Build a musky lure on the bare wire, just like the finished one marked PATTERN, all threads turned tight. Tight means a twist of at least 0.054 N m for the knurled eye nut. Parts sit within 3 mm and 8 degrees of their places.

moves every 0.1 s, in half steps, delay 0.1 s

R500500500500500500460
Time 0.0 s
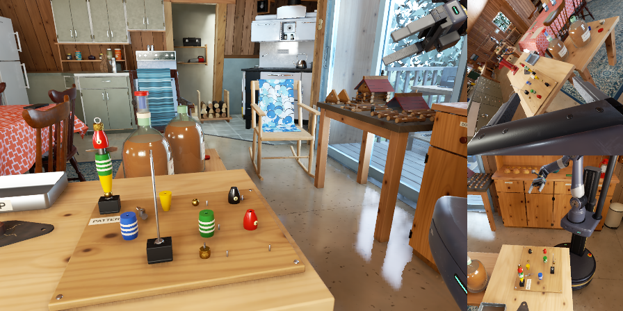C518 R583493430411543514532539586110e608420359

R489506496498502499460
R473514493497504497460
R449526488494508494460
R430540484490510491460
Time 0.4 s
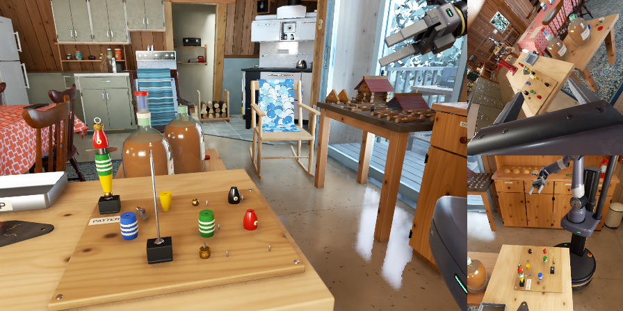C518 R577496429412545515536541584083e606420356

R416548479489508488460
R412550480490508486460
R413552478490506484500
R411552477492504485500
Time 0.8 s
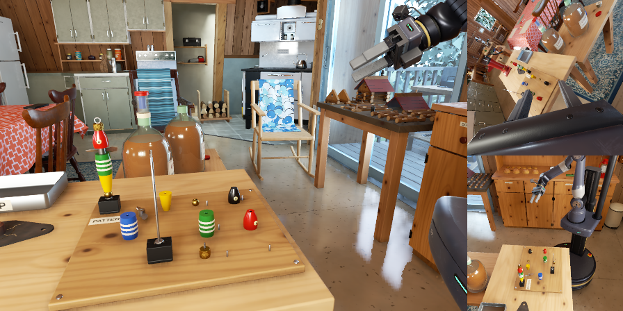C518 R561505426417553517544543579052e603419353

R411552477494502486500
R411552477495502484500
R413552478495502484500
R413554478497502484500
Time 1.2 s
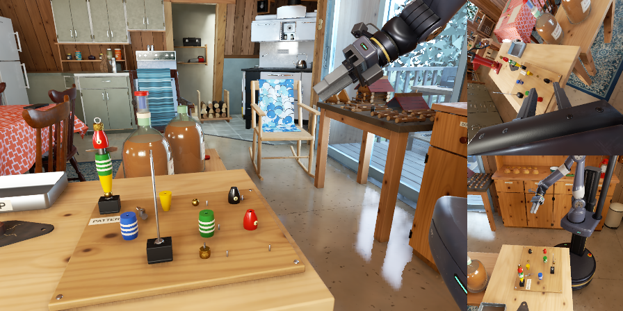C518 R539518420425565515551541576034e597419355

R412556480499502483500
R414556481502502482500
R416558481503504484500
R420558482505506485500
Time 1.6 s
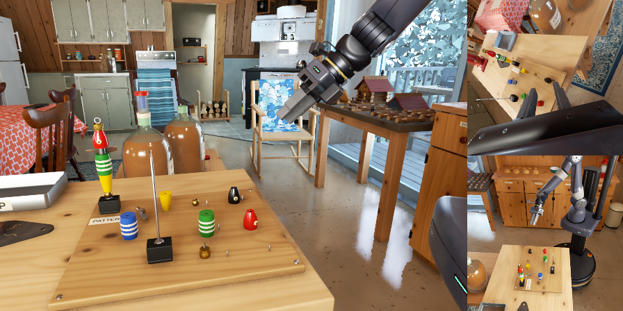C518 R520531415434573517557534575034e587422362

R419562484507506483500
R419564484507508483500
R423564486509510484500
R423566486513510485500
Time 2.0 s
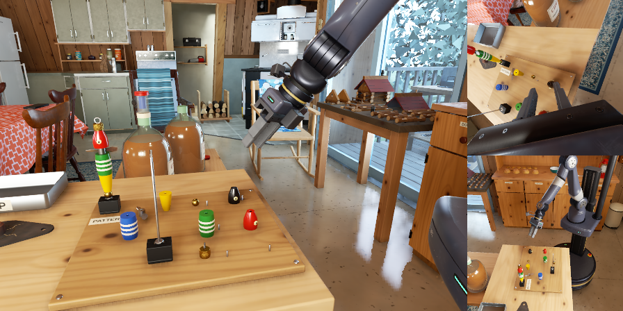C518 R504543412444579523564524573034e575426367

R427568487514512488500
R427570487516514488500
R428564489518514491500
R430562488519514493500
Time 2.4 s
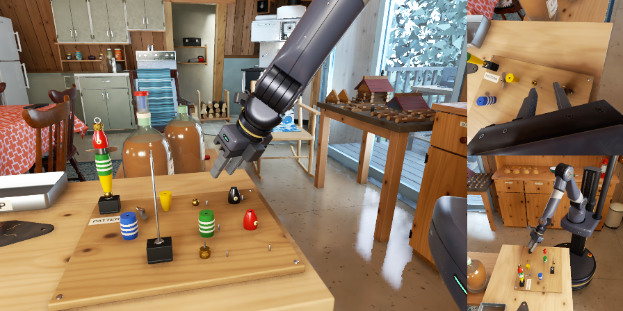C518 R486560409456580539574508567034e548440368

R444552490518512497500
R460536493513508498500
R478518497508504501500
R492506499
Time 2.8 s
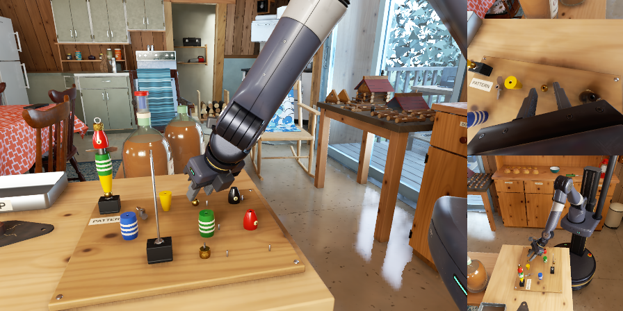C518 R476569407460577550578500562034e536449365

R500500500500500500500
hold
hold
hold
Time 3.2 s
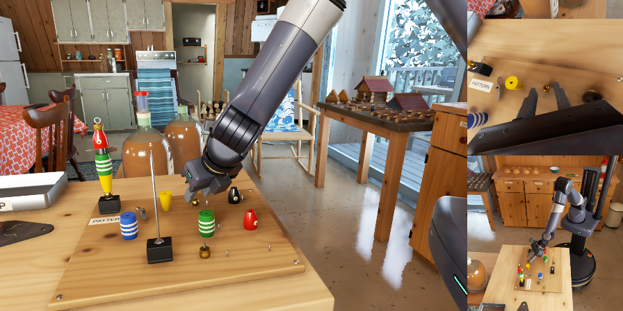C518 R476569407460577550578500562034e536450365

hold
hold
R504498501
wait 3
R499500502
R499504504
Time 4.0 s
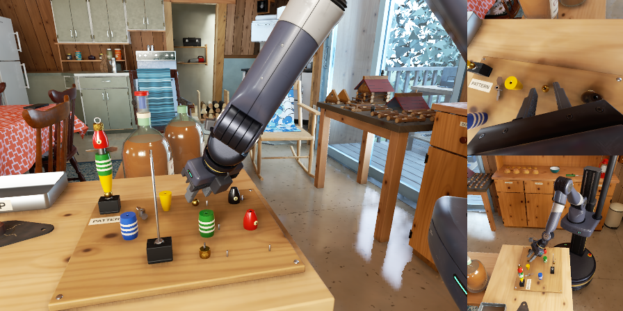C518 R476569408460577550578500562034e536450365

R496508505
R496508505499502502500
R496506505
R496506505
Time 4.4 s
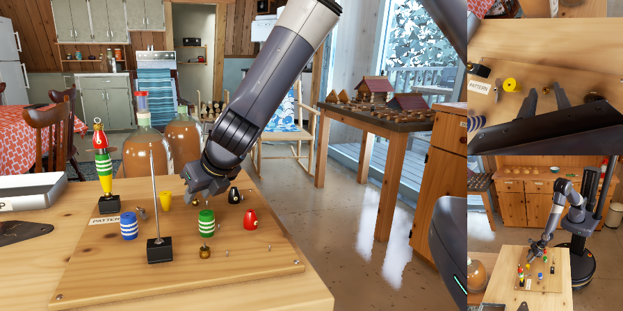C518 R475571409460577550579500562034e535452366

R496508505
R498508506
R499506502
R502504501
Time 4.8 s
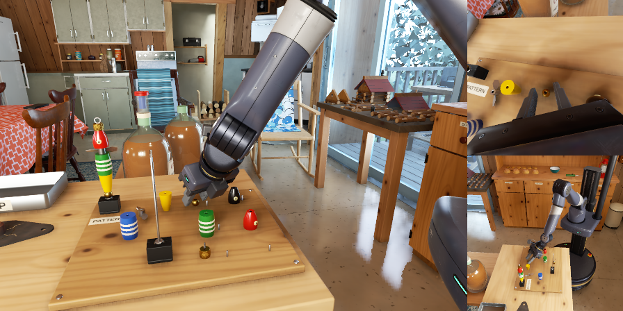C518 R474573410460577550579501562034e534453367

R502504501
R502504501
R500504500
R502504501
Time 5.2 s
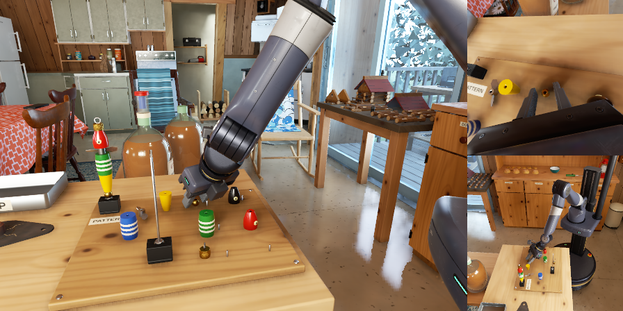C518 R474574410460577550579501562034e533454367

R502498501
hold
hold
hold
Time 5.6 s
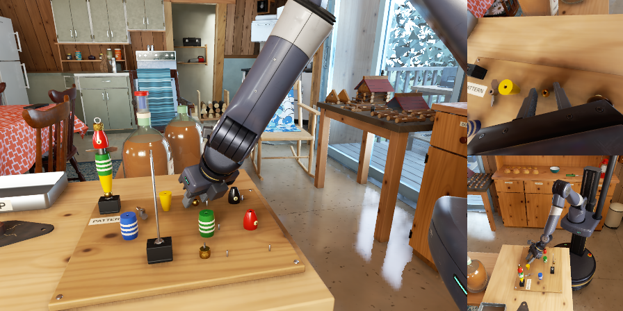C518 R474574410460577550579501562034e533454367

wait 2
R501498498
R501496498501500503466
hold
R503498499
hold
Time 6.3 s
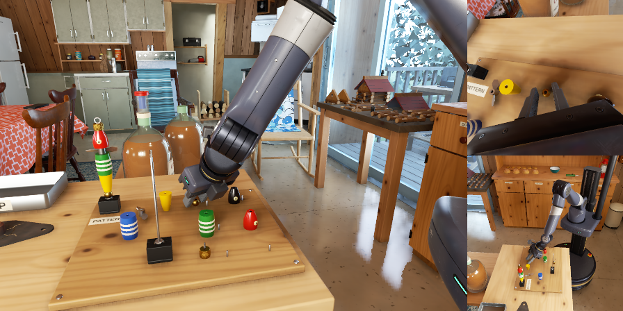C518 R474574410459576551579501562020e533454366

hold
hold
R502496501
R502480501
R501460496
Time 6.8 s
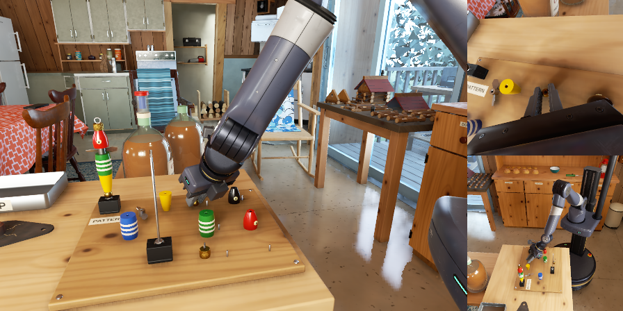C518 R474573410459576551579501562015e534453366

R498434487500498500500
R495416475
R491408457500496500500
R489412444500494500500
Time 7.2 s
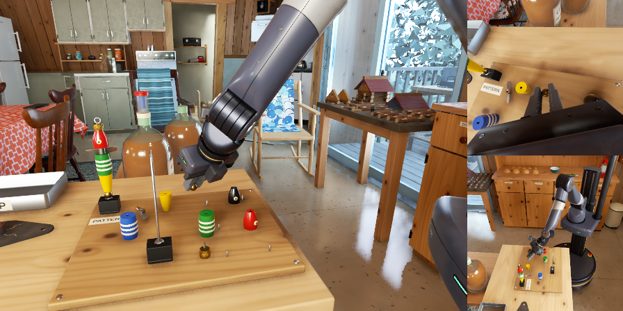C518 R473558406459576550578501562015e543442360

R486416439500494500500
R484418438500494500500
R485418436500494500500
R485418436500492500500
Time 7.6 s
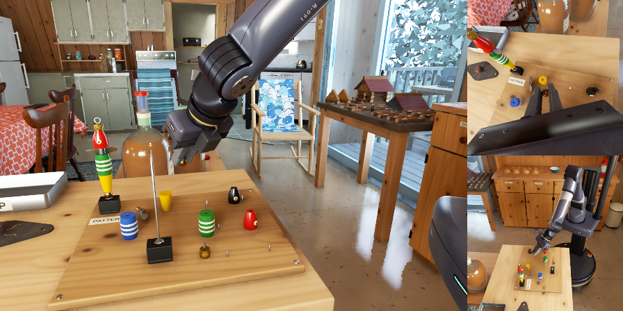C518 R470540392456576548575501566015e553432350

R484422434500492500500
R483430427498494499500
R480446418498494499500
R477462409500492500500
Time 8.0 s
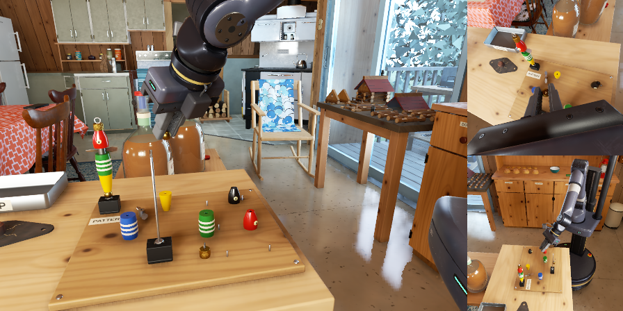C518 R466524376454576546571501570015e560428343

R477486409499492502500
R478504411499492502500
R484514434
R489516455500496500500
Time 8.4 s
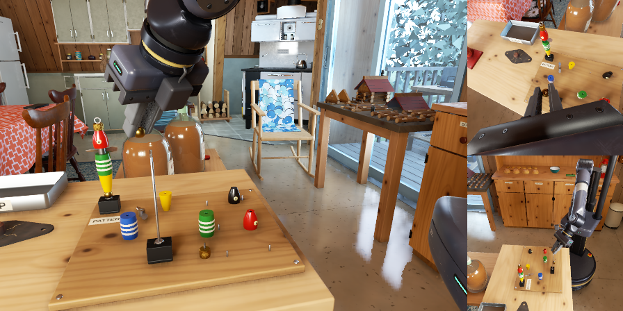C518 R462521358452576543568501574015e559428338

R496508480
hold
hold
hold
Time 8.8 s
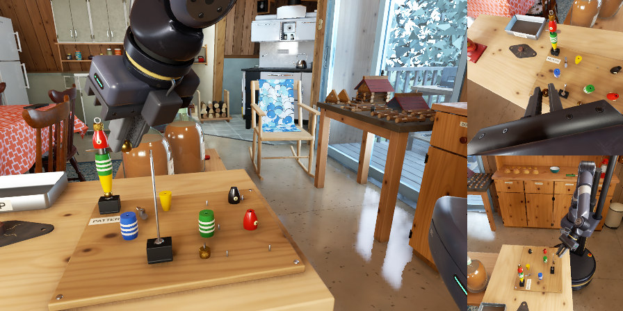C518 R460523352451576542566501575015e557430336

hold
R514500521
R524502542
R525500546
R522500536
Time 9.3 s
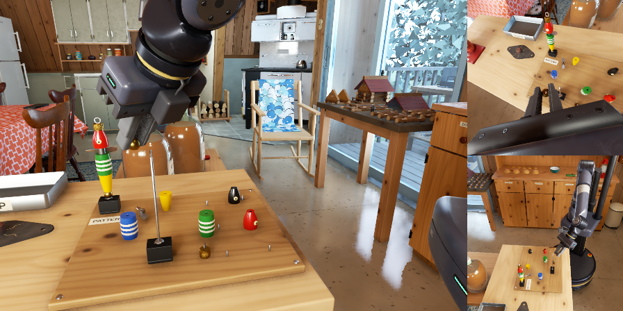C518 R463524358451576542566501575015e559428338

R514504521
R506508508
R501510503
R502510501
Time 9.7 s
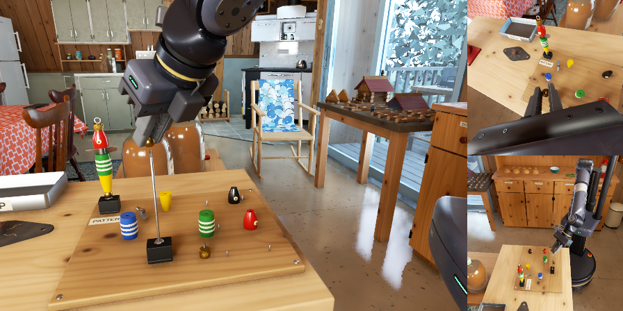C518 R465525361451576542566501575015e560428339

R502510501
R502508501
R502504501
hold
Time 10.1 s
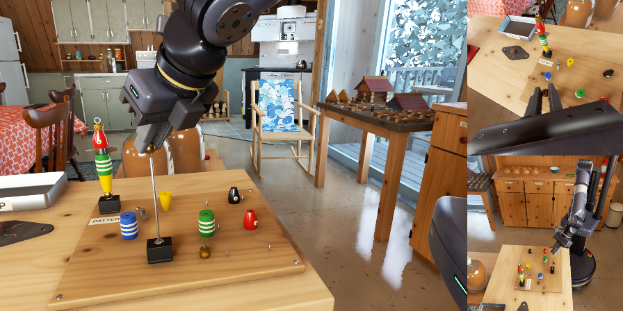C518 R465527361451576543566501575015e558429339

hold
R502514501
R502532501
R500548500
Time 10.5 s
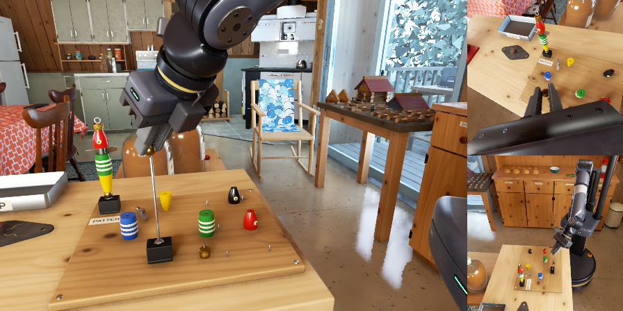C518 R465530361451576542566501575015e556430339

R502562501
R502570501
R502576501
R502576501
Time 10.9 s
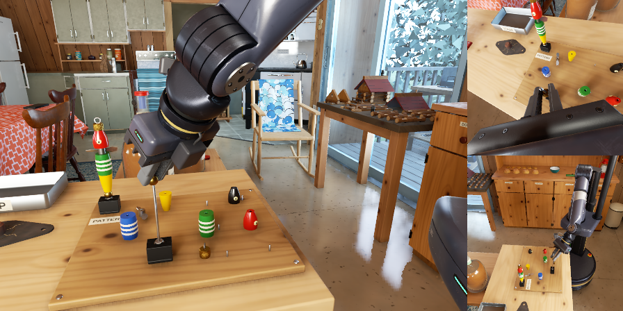C518 R465544361451576543567501575015e547436339

R502574501
R502566501
R502556501
R502542501
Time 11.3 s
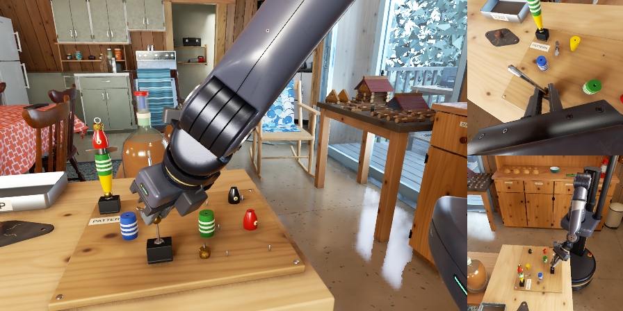C518 R465560361451576543567501575015e537444338

R502528501
R502514501
R502502501500500500519
hold
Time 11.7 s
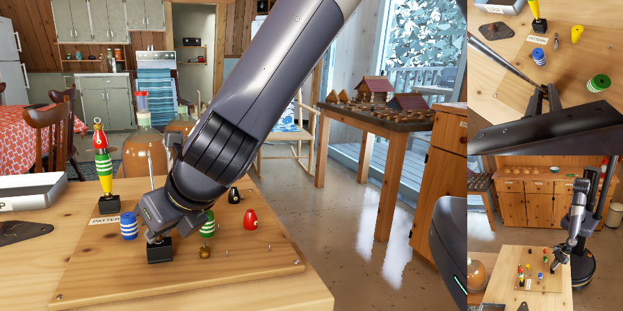C518 R465565362451576543567501575015e534447338

R502498501
hold
hold
hold
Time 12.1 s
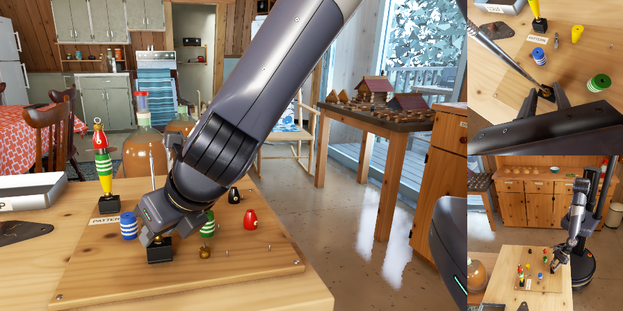C518 R465565361451576543566501575034e534447338

hold
hold
R516494490
R530486480498502499512
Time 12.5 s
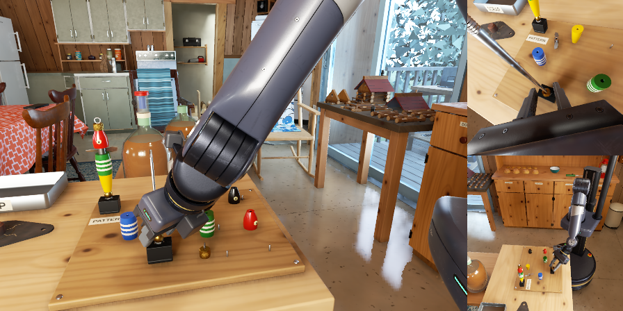C518 R465565361451576543567501575034e535446338

R542476486
R549468503497504497500
R545460538496506494500
R532458569494508494500
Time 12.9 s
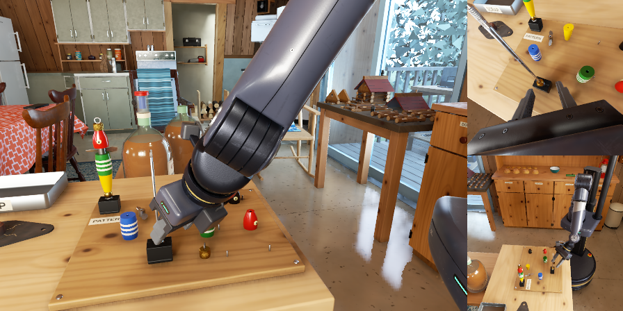C518 R474560360453578542568501573046e543439339

R513470590492510493500
R493486594492510493500
R470502593492510493500
R457516589492510493500
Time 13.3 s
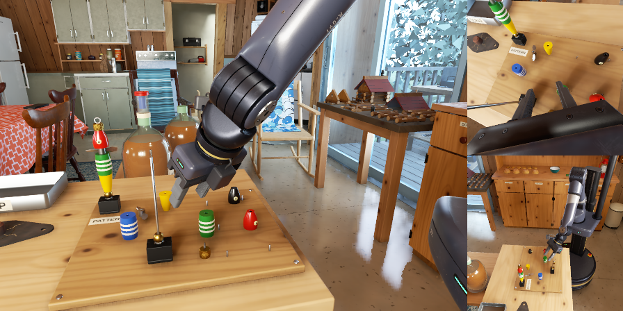C518 R476554377459582541573502569046e546437347

R450524583492510493500
R453524575494508494500
R462518559496506494500
R474510540497504497500
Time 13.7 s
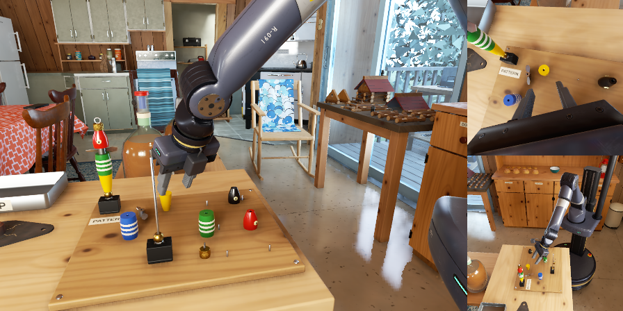C518 R464560397467587538578502563046e537447360

R490504518
R498500506
hold
hold
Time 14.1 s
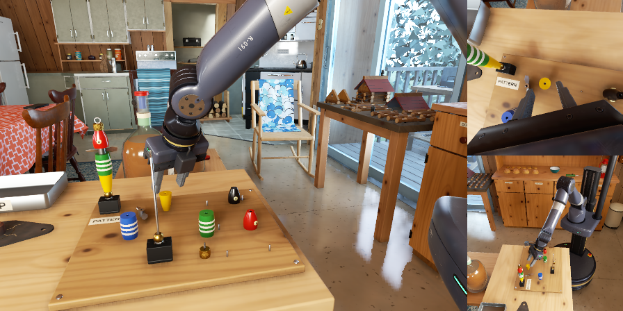C518 R462561400469587538579501562046e536449361

R496504507
R491512514
R491524516
R491530514
R495526509
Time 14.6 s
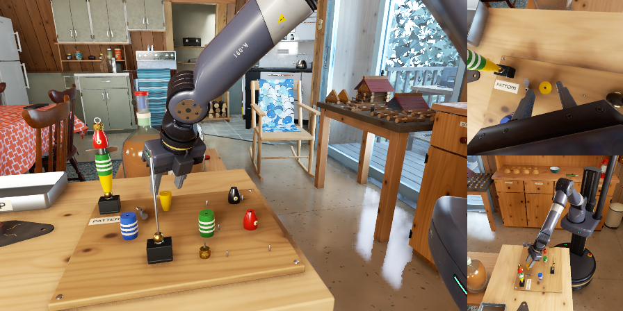C518 R460565403469587538579501562046e533453363

R499516504502500501500
R500506500
R501500498
hold
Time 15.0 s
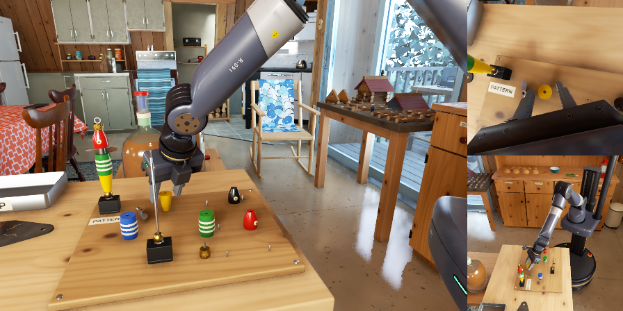C518 R459568404469587538579501562046e531455364

R502498501500500500460
R502498501500500500460
R504498501500500500460
R502498501500500500465
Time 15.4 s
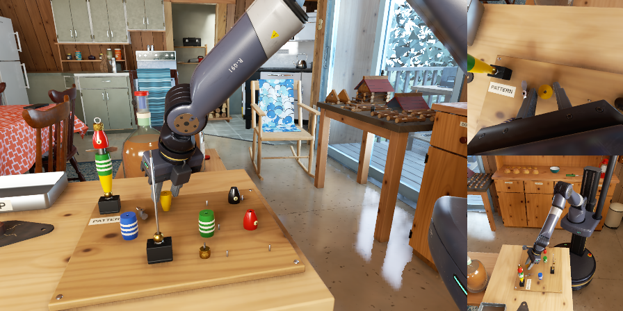C518 R459568404469587538579501562026e531455364

R502498501
hold
R503496499
R503478499
R503458497
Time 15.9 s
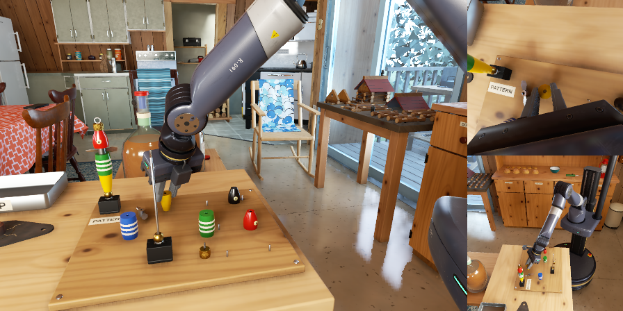C518 R459567404469587538579501562024e532454363

R511438487500502500500
R520424471
R533424450500502500500
R542432434500504500500
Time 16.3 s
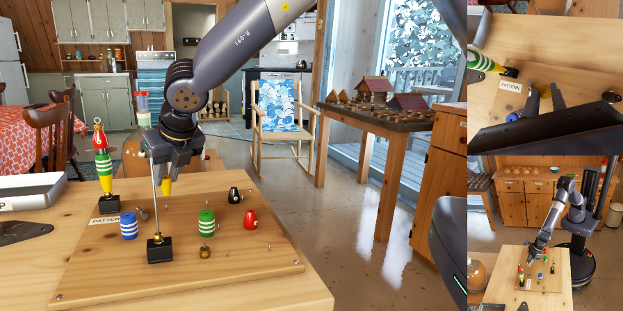C518 R462553399469587539579501561024e541443358

R545436426500504500500
R544438424498504499500
R538438422498504499500
R528438421498504499500
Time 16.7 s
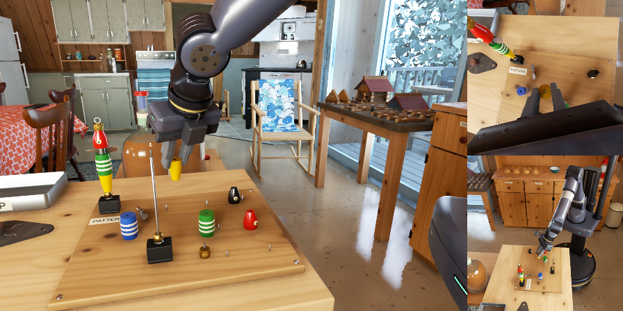C518 R471539383470587539581501559024e553432348

R516438419500506500500
R506436416
R497440417499504497500
R489444423498504499500
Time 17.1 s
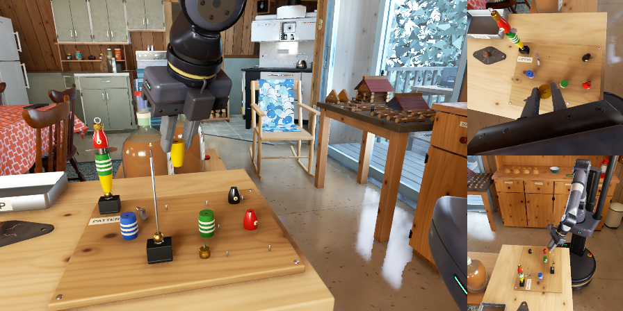C518 R474528367471587540583501556024e560428342

R487460441
R488472460500502500500
R493486483
hold
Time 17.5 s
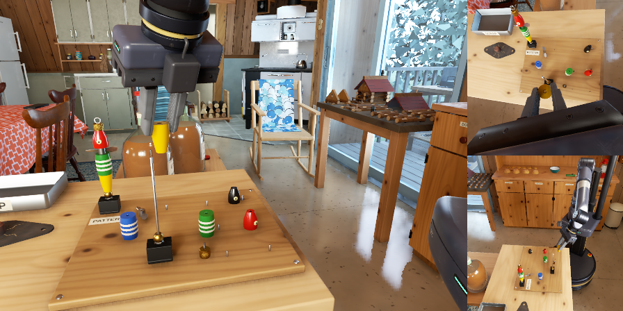C518 R471518353473587541584501554024e561427337

hold
hold
hold
R489500520
R479502539
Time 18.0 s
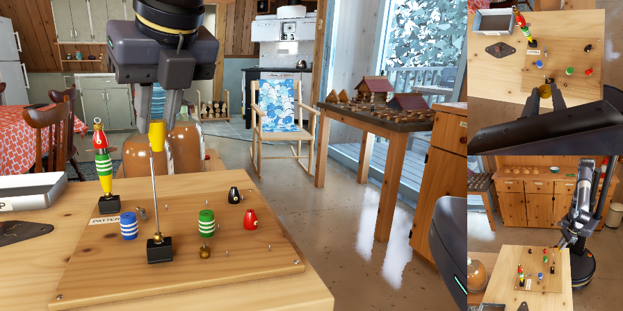C518 R470518354473587541584501554024e561428337

R476502543
R481502534
R489502520
R498506508
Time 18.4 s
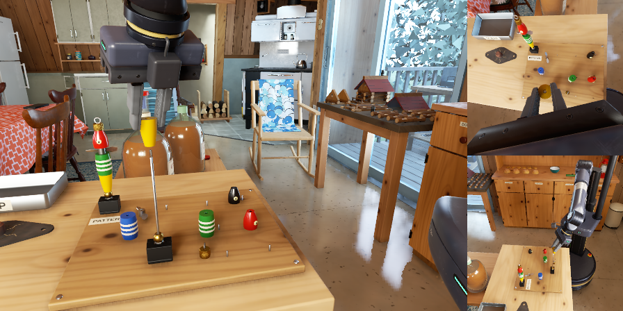C518 R466519361473587540584501554024e558429340

R502510501
R502510501
R502510501
R504508501
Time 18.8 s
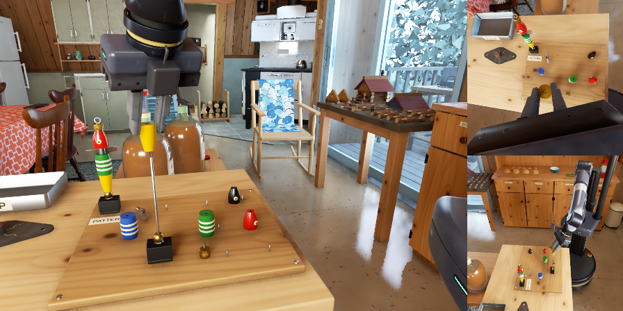C518 R466521361473587541584501554024e556430340

R504504501
R502500501
hold
hold
R502516501
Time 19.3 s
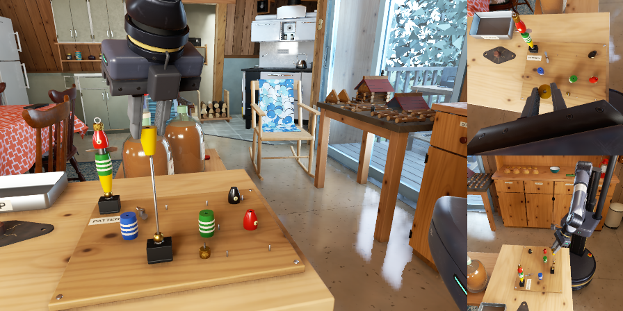C518 R466522361473587540584501554024e556430340

R502538501
R502558501
R502572501
R502582501
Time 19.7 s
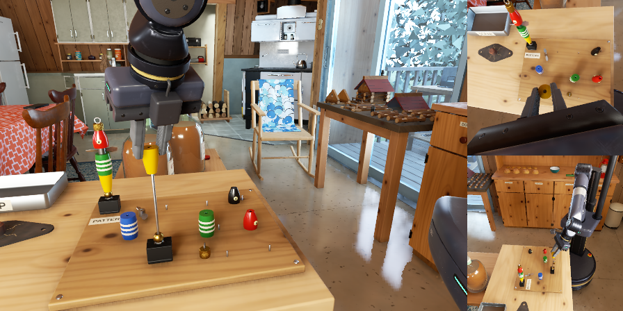C518 R466531361473587541584501554024e552432340

R502584501
R502576501
R502568501
R502552501
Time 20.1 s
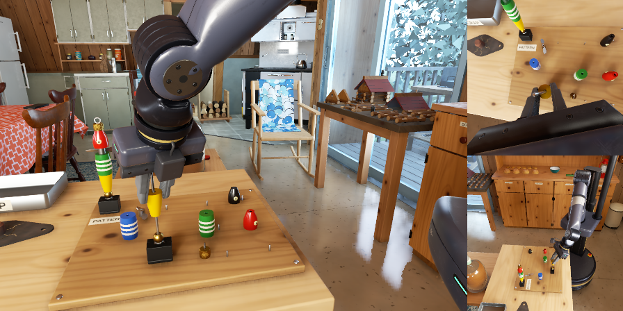C518 R465551361473587541584501554024e541440339

R502534501
R502514501
R502504501500500500522
hold
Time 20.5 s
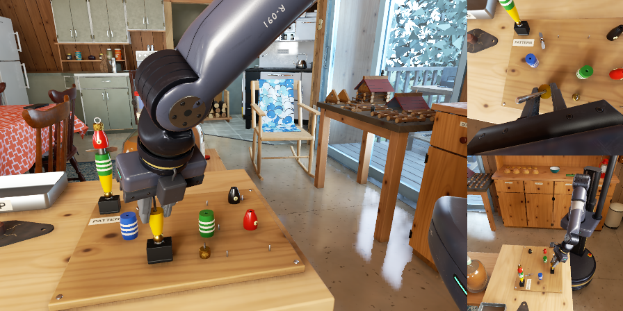C518 R465556361473587541584501554026e539443339

hold
hold
hold
hold
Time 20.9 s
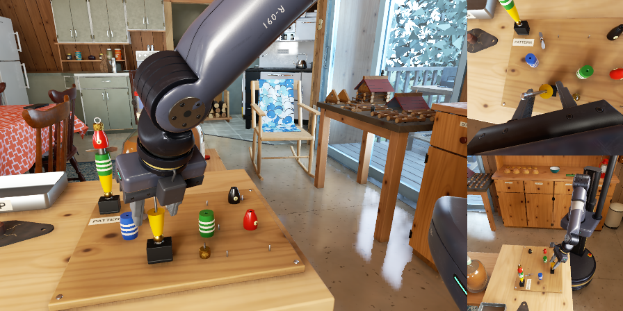C518 R465556361473587541584501554046e539443339

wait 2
R512494489
R523490476500500500503
R540488467499504502500
R557492466498508499500
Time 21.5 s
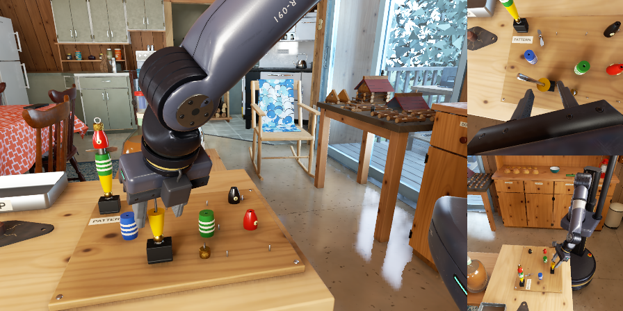C518 R470555356473587541585501553049e542440337

R570500485498514499500
R572508511498520499500
R555514537498524499500
R534518557496526499500
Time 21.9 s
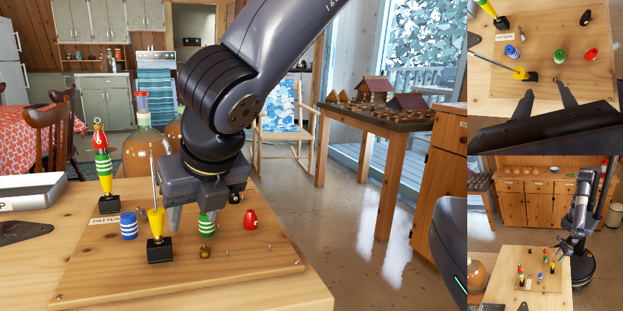C518 R484556358479588543591502541049e546437337

R515520572496526499500
R503520577499524497500
R498514565499518497500
R500508544500512500500
